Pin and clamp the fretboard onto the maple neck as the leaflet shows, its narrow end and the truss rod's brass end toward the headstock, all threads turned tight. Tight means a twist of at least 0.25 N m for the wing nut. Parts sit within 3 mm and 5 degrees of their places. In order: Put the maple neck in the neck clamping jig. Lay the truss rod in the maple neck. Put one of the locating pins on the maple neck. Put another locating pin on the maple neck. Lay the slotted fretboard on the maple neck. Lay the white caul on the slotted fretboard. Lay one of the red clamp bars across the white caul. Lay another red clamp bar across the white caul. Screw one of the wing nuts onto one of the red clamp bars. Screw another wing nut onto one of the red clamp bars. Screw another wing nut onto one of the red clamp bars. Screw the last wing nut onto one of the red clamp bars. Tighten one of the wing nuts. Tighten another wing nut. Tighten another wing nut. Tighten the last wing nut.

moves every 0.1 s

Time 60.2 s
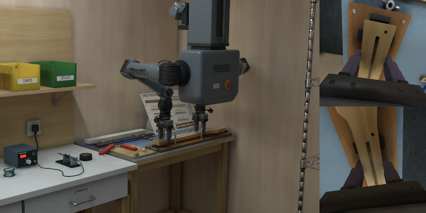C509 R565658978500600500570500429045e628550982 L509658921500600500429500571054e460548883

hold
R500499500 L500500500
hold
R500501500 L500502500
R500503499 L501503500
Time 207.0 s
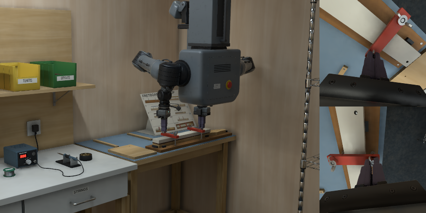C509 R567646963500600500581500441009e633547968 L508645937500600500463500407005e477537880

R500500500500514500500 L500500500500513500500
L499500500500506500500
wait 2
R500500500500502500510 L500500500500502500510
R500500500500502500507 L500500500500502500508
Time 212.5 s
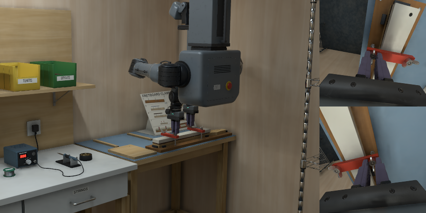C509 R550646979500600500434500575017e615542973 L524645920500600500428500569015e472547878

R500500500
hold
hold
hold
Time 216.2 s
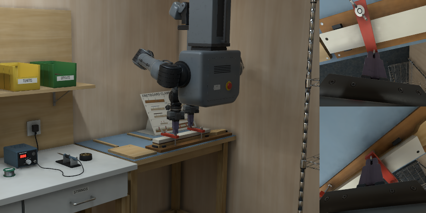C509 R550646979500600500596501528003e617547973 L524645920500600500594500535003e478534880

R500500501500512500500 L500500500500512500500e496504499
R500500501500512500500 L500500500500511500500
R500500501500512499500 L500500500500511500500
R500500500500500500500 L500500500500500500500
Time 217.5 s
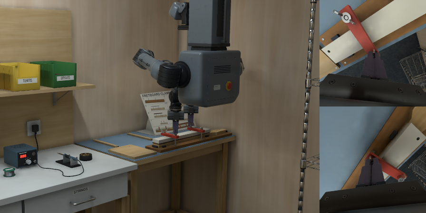C509 R550646979500600500600500500006e618548973 L524645920500600500600500507003e478534880

hold
L500500500500512500500e498505500
L500500500500521500500
L500500500500516500500
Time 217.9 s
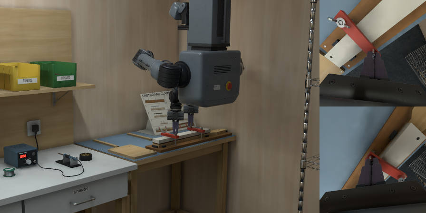C509 R550646979500600500600500499006e618548973 L524645920500600500599500490006e478535880

hold
hold
R500500500500502500510 L500500500500502500508
hold
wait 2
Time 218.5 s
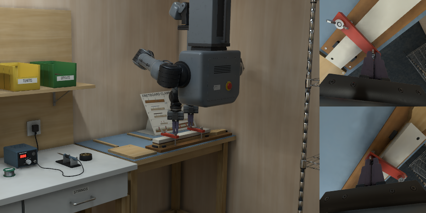C509 R550646979500600500600500499010e618548973 L524645920500600499599500487008e478534880

hold
hold
R500498500 L500498500
R500490500 L500490500
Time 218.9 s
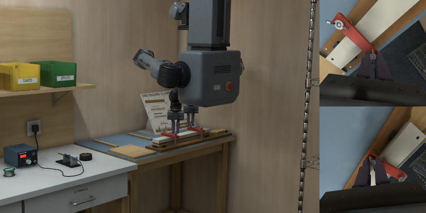C509 R550646979500600500600500497016e618548973 L524645920500600499599500486015e478534880

R500479501500500500540 L499479500500500500540
R500466506500500500540e504483498 L494466500500500500540
R501456510500500500540e504471497 L489457499500500500540
R502453514500500500540e502467496 L486454500500500500540
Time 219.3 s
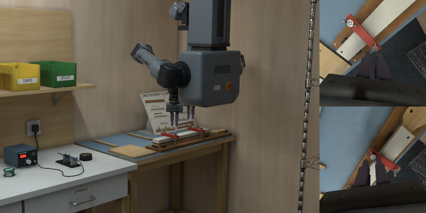C509 R550631981499600500600501497025e620541972 L522631920500600500599500486019e475525876

R503457515500500500535e502470495 L485457499500500500540
R502468512e499479496 L487467499
R501478508e498485497 L491478499
R501489504e498490498 L496489499
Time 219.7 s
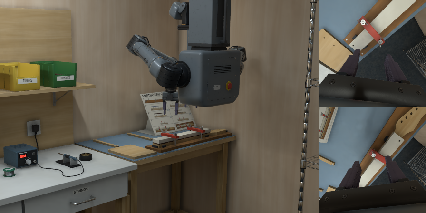C509 R551617986499600500600501497058e621531970 L517617920500600500599500486059e471515869

R500497501
R500500500
hold
L500500500
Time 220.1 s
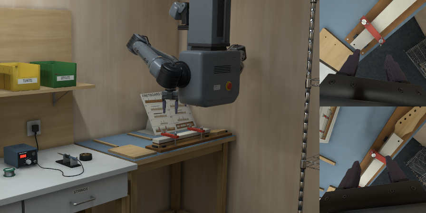C509 R551615987499600500600501497060e621529970 L516615919500600500599500486059e470515869

hold
hold
hold
hold
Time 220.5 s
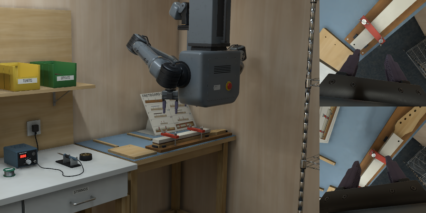C509 R551615987499600500600501497060e621530970 L516615919500600500599500486059e470514869

hold
hold
hold
hold
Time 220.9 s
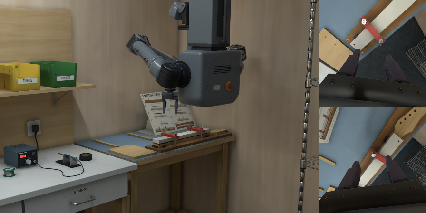C509 R551615987499600500600501497060e621530970 L516615919500600500599500486059e470514869

done
